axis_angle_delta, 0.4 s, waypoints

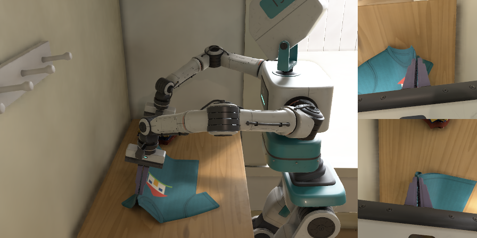R 591 -162 111, 22 0 -98, -98 0 -22, 4. L 592 226 111, 23 -1 -97, 97 0 23, 4. Base. Camera 329 1361 887, 9 -91 -40, -100 -8 -4

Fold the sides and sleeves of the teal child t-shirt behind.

right position: 0.1 0.0 1.4; rotation: -0.01 -1.00 -0.02 1.6; gripper: 0.4
left position: 0.1 0.0 1.5; rotation: 0.29 -0.96 0.04 1.5
base: 0.0 0.0 0.0
